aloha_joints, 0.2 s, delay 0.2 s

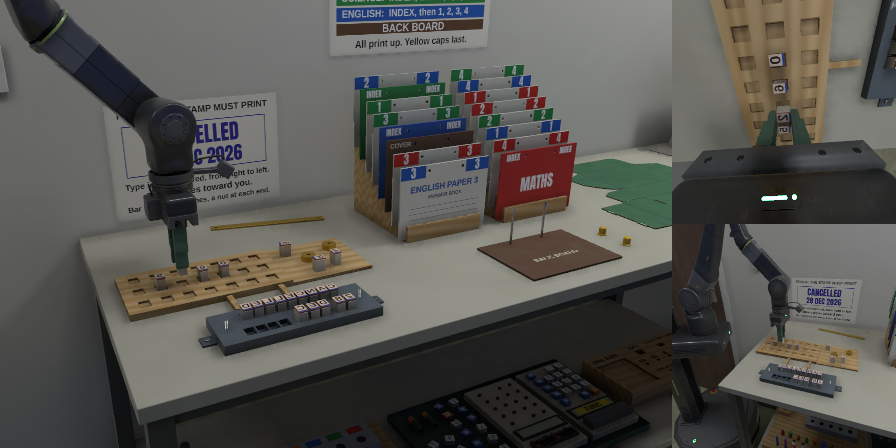R joints 15 38 98 0 43 8, 467 -180 909, 0 0 -100, -40 -92 0, 19. Torso joints 481. Base. Camera -112 -1001 1343, 72 60 -36, 64 -77 0
[0.268, 0.670, 1.716, -0.002, 0.753, 0.141, 0.17, 0.481, 0.000, 0.000, 0.000]

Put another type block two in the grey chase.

[0.399, 0.684, 1.604, -0.002, 0.853, 0.010, 0.00, 0.481, 0.000, 0.000, 0.000]
